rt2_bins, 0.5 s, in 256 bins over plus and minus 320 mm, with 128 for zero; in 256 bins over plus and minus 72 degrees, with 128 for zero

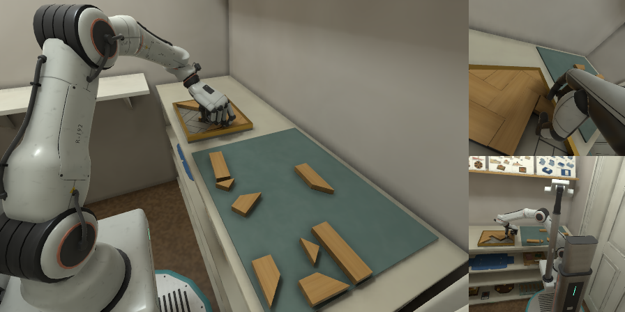R 521 450 871, 4 2 -100, 69 -72 1, 22, tips 25 36 156, 25 94 156, 9 64 89, -15 61 79, -31 59 73. Base. Camera 272 -312 1326, 31 73 -61, 92 -39 0

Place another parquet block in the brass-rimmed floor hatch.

0 128 128 128 128 128 128 205 128 121 130 127 133 130 128 128 128 128 128 128 128 128 128 128 128 128
